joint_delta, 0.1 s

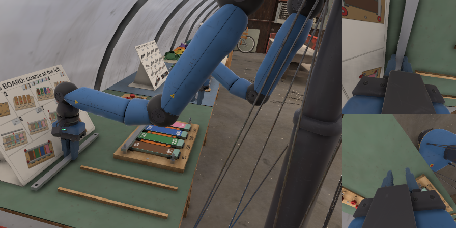R joints 0 9 105 0 -113 92, 481 -215 94, 2 0 -100, -100 3 -2, 36. L joints 28 20 76 0 -96 -88, 503 443 18, -1 0 -100, -87 -50 1, 19. Torso joints 709. Base. Camera -268 808 530, 61 -69 -38, -72 -69 9

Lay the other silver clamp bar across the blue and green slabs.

R501499501500500499500 L497493561500453503481 B500500500
